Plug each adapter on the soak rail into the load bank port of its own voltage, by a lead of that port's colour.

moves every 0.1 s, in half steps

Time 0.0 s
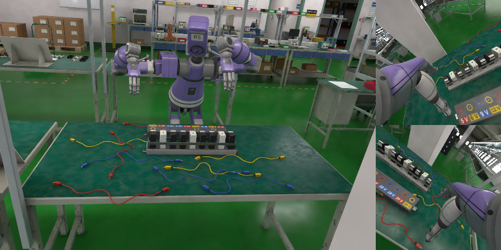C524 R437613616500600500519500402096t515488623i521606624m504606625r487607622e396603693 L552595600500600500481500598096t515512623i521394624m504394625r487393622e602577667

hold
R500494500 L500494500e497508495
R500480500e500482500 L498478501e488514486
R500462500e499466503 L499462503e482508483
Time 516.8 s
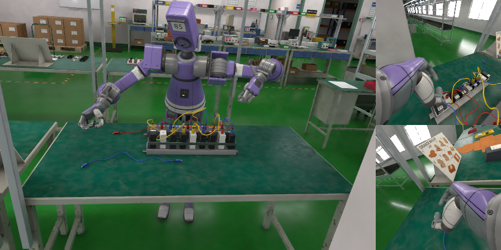C524 R403637528528563428404516477011t517529607i518565608m507543574r490540566e396630637 L567603566444582509513498599009t517470607i518436608m506457574r490460566e629587650

R501526483519530504500
R501528483520530506500
R501528480520528506500
R501530480520528506500
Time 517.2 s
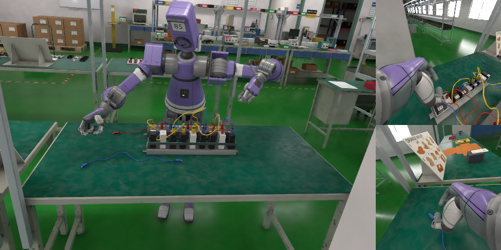C524 R403643524510574434401514502011t517529607i518565608m507543574r490540566e404632623 L567603566444582509513498599009t517470607i518436608m506457574r490460566e629587650

R501536480522528507500e540492440
R501540480520530508500
R500544478520528508500
R500550478517526508500
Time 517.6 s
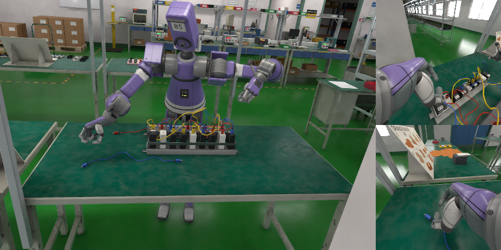C524 R402652520492584446403506525011t517529607i518565608m507543574r490540566e415630611 L567603566444582509513498599009t517470607i518436608m506457574r490460566e629587650

R500554481514522507500
R497554485511514505500
R498544489505508504500
R498530494
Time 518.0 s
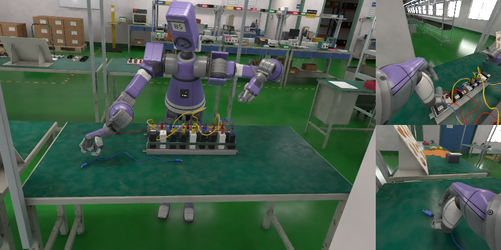C524 R401663517482587455407500537011t517529607i518565608m507543574r490540566e424629603 L567603566444582509513498599009t517470607i518436608m506457574r490460566e629587650

R498516497
hold
hold
hold
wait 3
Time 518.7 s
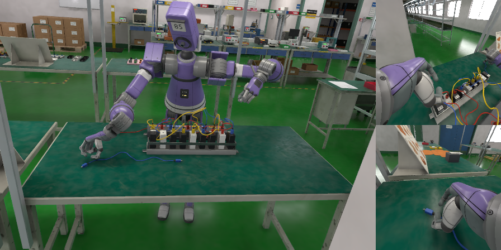C524 R401665516482587455407500537011t517529607i518565608m507543574r490540566e424629603 L567603566444582509513498599009t517470607i518436608m506457574r490460566e629587650

R498502494502506499500
R495506489502510499500
R491516479500514500500
R490526473500516500500
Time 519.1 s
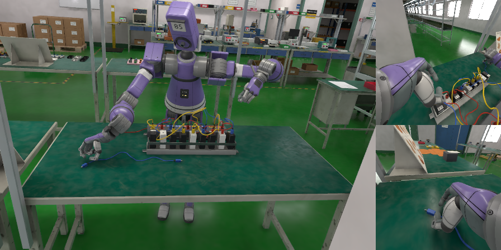C524 R400667514479588457410500543011t517529607i518565608m507543574r490540566e429626599 L567603566444582509513498599009t517470607i518436608m506457574r490460566e629587650

R491528479500510500500
R495528489500504500500
R497520495
R499510498
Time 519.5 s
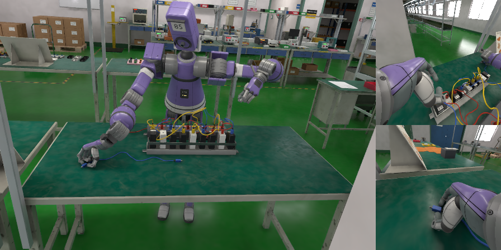C524 R398673511477588458412500548011t517529607i518565608m507543574r490540566e435621593 L567603566444582509513498599009t517470607i518436608m506457574r490460566e629587650

R500506500
hold
hold
Rt500503500i500497500
Rt500505500i501495500
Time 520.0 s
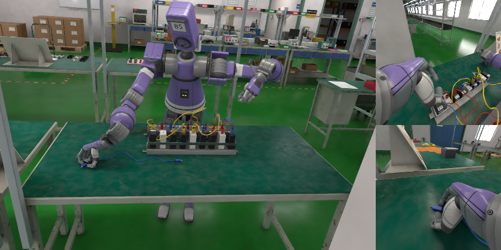C524 R398673511477588458412500547009t518530606i518564608m507543574r490540566e435621593 L567603566444582509513498599009t517470607i518436608m506457574r490460566e629587650

hold
Ri500495500
R500502500i500495500
Rt499501500
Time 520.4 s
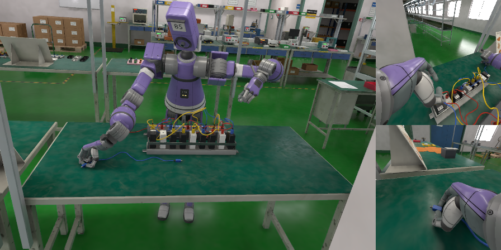C524 R398673511477588458412500547003t518533606i518558608m507543574r490540566e435621593 L567603566444582509513498599009t517470607i518436608m506457574r490460566e629587650

Rt500501499i501498499
Rt501508495i502492495m500500498r500500498
Rt502515491i503486490m500500497r500500497
Rt501512494i502489493m500500497
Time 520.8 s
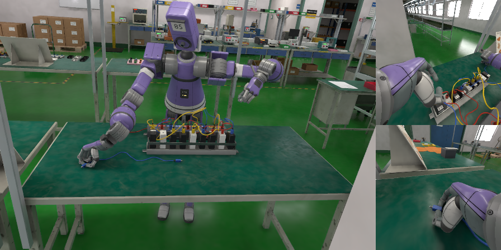C524 R398673511477588458412500547001t518534605i519558607m507544571r490540564e435621593 L567603566444582509513498599009t517470607i518436608m506457574r490460566e629587650

Rt500507497i501493496m500500497r500500497
Rt500505497m500500497r500500497
Rm500500497
Ri500494496m500500497r500501497
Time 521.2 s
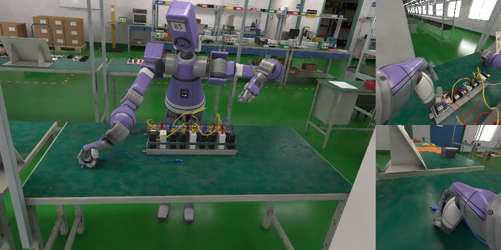C524 R398673511477588458412500547001t518535605i519558607m507544568r490540560e435621593 L567603566444582509513498599009t517470607i518436608m506457574r490460566e629587650

hold
Rm500500497r500501497
hold
hold
R500484500500498500500m500501498r500501499
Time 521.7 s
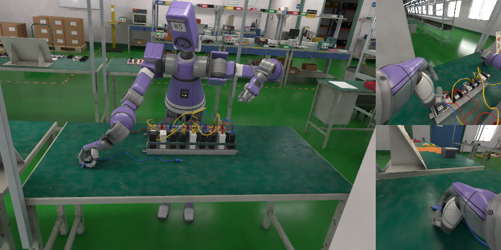C524 R398673511477588458412500547001t518535605i518558607m507544564r490541557e435621593 L567603566444582509513498599009t517470607i518436608m506457574r490460566e629587650

R499462503499494503500
R498444504500484507500t501507497i502491496r500501499
R498436504500476512500t501508497i502490496r500501499e449516531
R497432507503470515500e443510533
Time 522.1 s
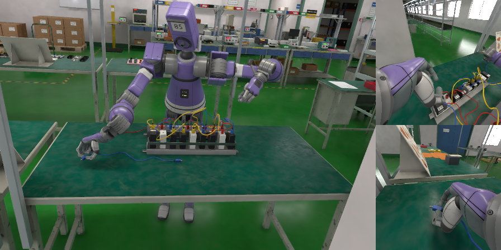C524 R398662511477587455407495537002t519534606i519557607m507545563r490543556e427624598 L567603566444582509513498599009t517470607i518436608m506457574r490460566e629587650

R498434508503468515500t501511495i502489494
R500434507501466516500t501513493i502488492
R498436508501464516500t501515492i501486491
R498438508501464516500t501516491i501484489
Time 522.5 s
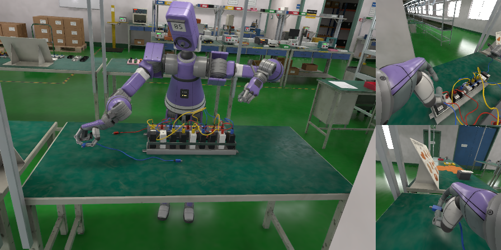C524 R398648513479585451402483512002t518534606i519557608m507545563r490543556e415625606 L567603566444582509513498599009t517470607i518436608m506457574r490460566e629587650

R498440508501466516500t502518489i503483488
R498440508501468516500t502514492i502486491m500501499e452480529
R498440508501466516500t501510495i501490494r500501499e450476530
R498440508503466515500t501508496i502492495e453474531
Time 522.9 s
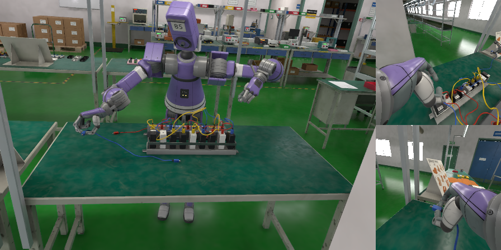C524 R398634515481583447405470487002t519534606i518557608m507545562r490543555e405622613 L567603566444582509513498599009t517470607i518436608m506457574r490460566e629587650

R498440508503466515500t500509496i502491495
R498438508501466516500t500508496i502492495r500499501
R497440509501464516500
R497438509501464516500
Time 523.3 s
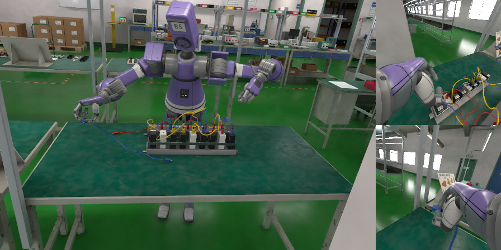C524 R398621517486581444417460463002t519534606i519557608m507546562r490543555e396616619 L567603566444582509513498599009t517470607i518436608m506457574r490460566e629587650

R497436509501466516500t500509496i501491495m500500501
R497436509501466516500t500508496i501492495
R497436509501466516500e466456532
R497434509503466515500t500509495i501491494
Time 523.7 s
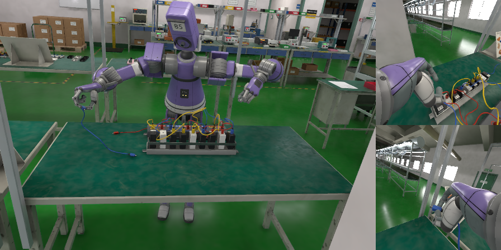C524 R397607519490581442435450443002t519534606i519557608m507546563r490543556e388608626 L567603566444582509513498599009t517470607i518436608m506457574r490460566e629587650

R498434511503464515500
R498432511501464516500t501508496i502492495
R497432509501466516500
R497432509501468516500t500508496
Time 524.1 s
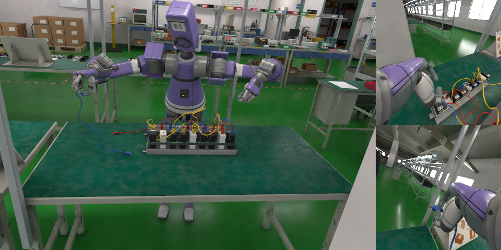C524 R397592521496581441459445427002t519534606i519557608m507546563r490543556e384599631 L567603566444582509513498599009t517470607i518436608m506457574r490460566e629587650

R498436511502470513500
R497444509502474511500
R497454507501480509500
R499468506500486507500
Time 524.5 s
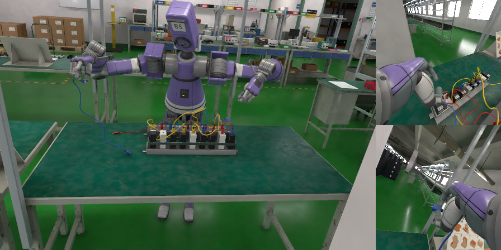C524 R397580523500581442479443421002t519534606i519557608m507546563r490543556e382594632 L567603566444582509513498599009t517470607i518436608m506457574r490460566e629587650

R499482503501490504500
R500492500
hold
R500500500
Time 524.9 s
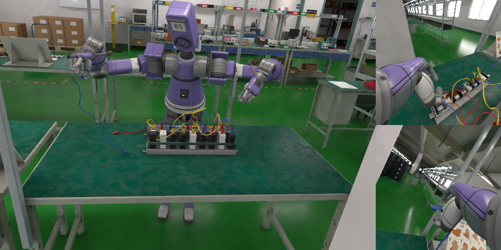C524 R397577523501581442483443420002t519534606i519557608m507546563r490543556e382593632 L567603566444582509513498599009t517470607i518436608m506457574r490460566e629587650

hold
hold
hold
hold
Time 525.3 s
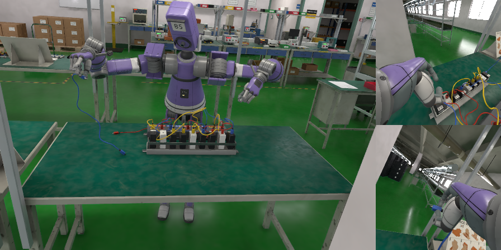C524 R397577523501581442483443420002t519534606i519557608m507546563r490543556e382593632 L567603566444582509513498599009t517470607i518436608m506457574r490460566e629587650

hold
hold
hold
hold
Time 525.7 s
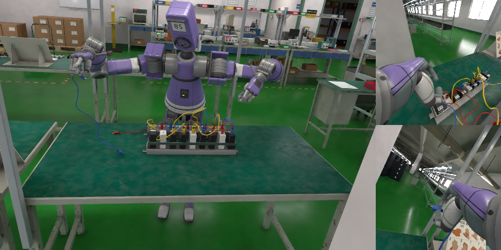C524 R397577523501581442483443420002t519534606i519557608m507546563r490543556e382593632 L567603566444582509513498599009t517470607i518436608m506457574r490460566e629587650

hold
hold
hold
hold
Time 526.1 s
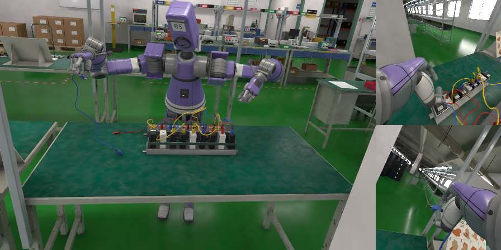C524 R397577523501581442483443420002t518534606i519557608m507546563r490543556e382593632 L567603566444582509513498599009t517470607i518436608m506457574r490460566e629587650

hold
hold
hold
hold
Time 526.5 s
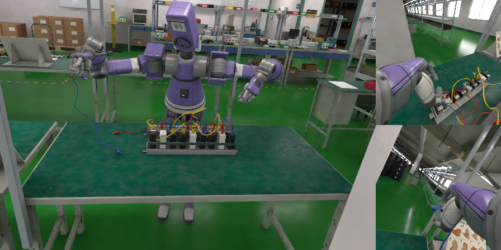C524 R397577523501581442483443420002t518534606i519557608m507546563r490543556e382593632 L567603566444582509513498599009t517470607i518436608m506457574r490460566e629587650

hold
hold
R514506500497496502500
R527510501494490506500
R533514502492484510500
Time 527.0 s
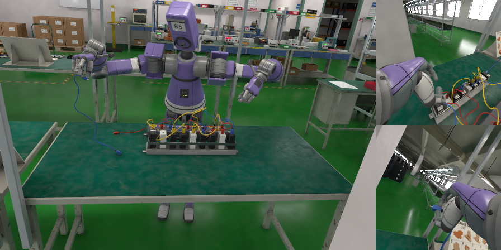C524 R400578523501580440487441421002t518534606i519557608m507546563r490543556e382594633 L567603566444582509513498599009t517470607i518436608m506457574r490460566e629587650

R534514504489480512500
R535516506485476514500
R536516507484472515500
R534516509484470515500
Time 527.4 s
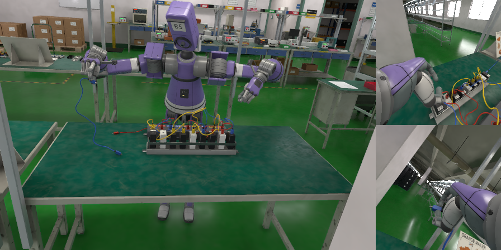C524 R407581524504574432508432427002t518534606i519557608m507546563r490543556e380595638 L567603566444582509513498599009t517470607i518436608m506457574r490460566e629587650

R534516509484470515500
R532516508484470515500t501509496i501491495
R532516508484470515500t502508496i501492495
R530514509484472515500t502510495i502490494
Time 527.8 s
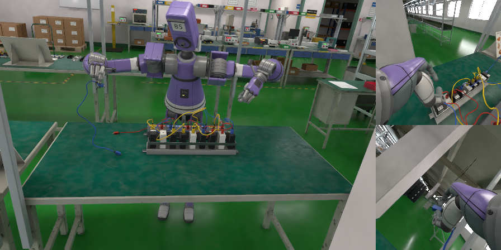C524 R415584526512566425532426440002t519534606i519557608m507546563r490543556e379594643 L567603566444582509513498599009t517470607i518436608m506457574r490460566e629587650

R530516509485472517500t501509496i502491495
R530516509485470517500
R530516509484470515500t500508496i499492495
R532516508482470517500i500492495
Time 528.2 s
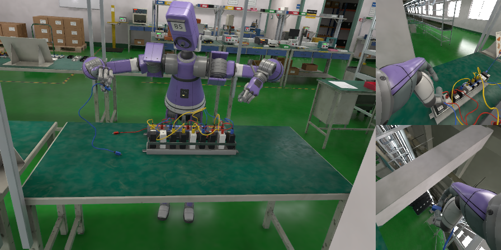C524 R422588528521558422552426458002t519534606i519557608m507546563r490543556e380597643 L567603566444582509513498599009t517470607i518436608m506457574r490460566e629587650

R532516508482470517500
R531518511483470518500e517548479
R531518511483470518500t501509496e517540479
R531516511482470517500
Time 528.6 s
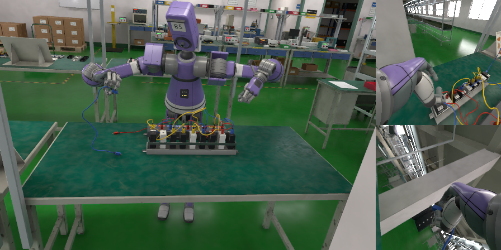C524 R429591530531551420568429482002t519534606i518557608m507546563r490543556e383608639 L567603566444582509513498599009t517470607i518436608m506457574r490460566e629587650

R533518510484472515500t500508496
R533520510485472517500
R533518510485472517500
R533518510485470517500
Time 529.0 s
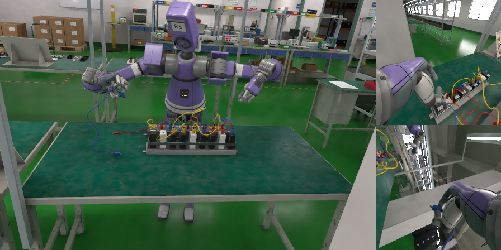C524 R437595532543546422578438506002t519534606i519557608m507546563r490543556e388615633 L567603566444582509513498599009t517470607i518436608m506457574r490460566e629587650

R534520511482470517500
R535522510482472517500
R535522510485472517500
R538522514485470517500e516500473
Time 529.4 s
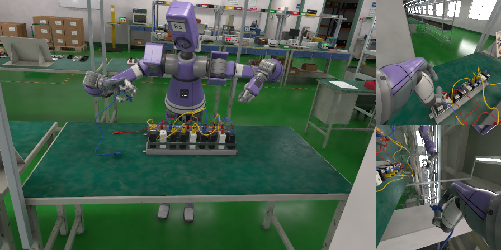C524 R445599535554542427581451531002t519534606i519557608m507546563r490543556e393618626 L567603566444582509513498599009t517470607i518436608m506457574r490460566e629587650

R539524512485470517500
R540526514485472517500
R540528514485472517500
R543528515484472515500
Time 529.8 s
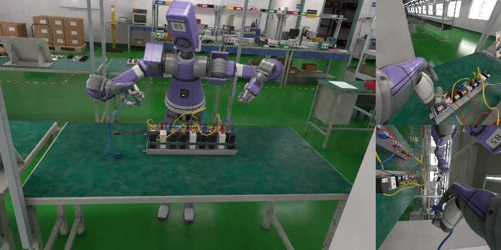C524 R454605538564541435577466554002t519534606i519557608m507546563r490543556e397619620 L567603566444582509513498599009t517470607i518436608m506457574r490460566e629587650

R546530515484472515500
R551536519485472517500
R552538521485472517500
R556546523485472517500
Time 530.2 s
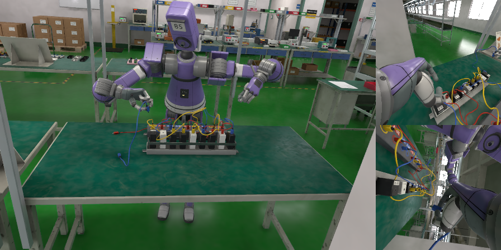C524 R465613543572542445566483573002t519534606i519557608m507546563r490543556e402621615 L567603566444582509513498599009t517470607i518436608m506457574r490460566e629587650

R559552524485474514500e519510485
R558560526487476513500
R554564527489480512500
R543560525493486507500
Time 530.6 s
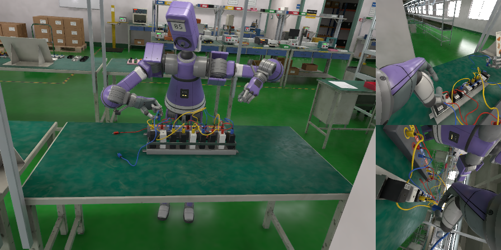C524 R478626549577545454553498585002t519534606i519557608m507546563r490543556e406625613 L567603566444582509513498599009t517470607i518436608m506457574r490460566e629587650

R527548518496492505500
R513536513
R507524507
R502512503500500500500
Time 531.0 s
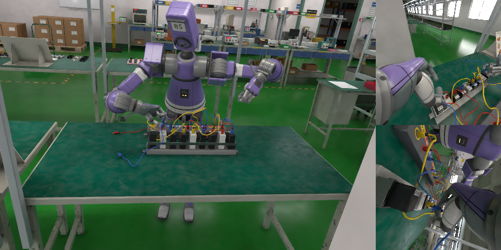C524 R482634552577546456550500587002t519534606i519557608m507546563r490543556e408628615 L567603566444582509513498599009t517470607i518436608m506457574r490460566e629587650

hold
R500500500
hold
hold
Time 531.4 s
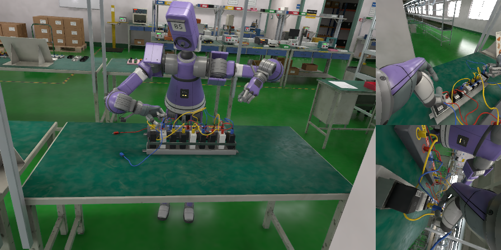C524 R482635552577546456550500587002t519534606i519557608m507546563r490543556e408629615 L567603566444582509513498599009t517470607i518436608m506457574r490460566e629587650

hold
hold
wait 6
R500502500496500501500
R500506500491500501500
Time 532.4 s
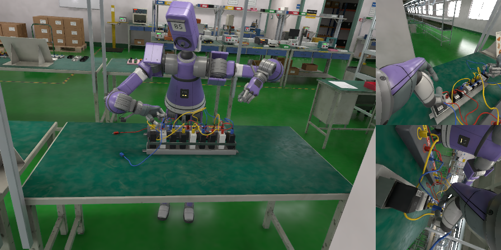C524 R482635552577545455550503587002t519534606i519557608m507546563r490543556e408629615 L567603566444582509513498599009t517470607i518436608m506457574r490460566e629587650

R501512502491500501500
R501518502491500501500
R501516502
R500512500
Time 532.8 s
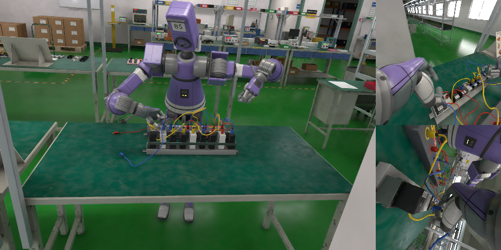C524 R482638552577543452550507587002t519534606i519557608m507546563r490543556e408630617 L567603566444582509513498599009t517470607i518436608m506457574r490460566e629587650

R500508500498500501500
R501506502
R500506500t499508496
hold
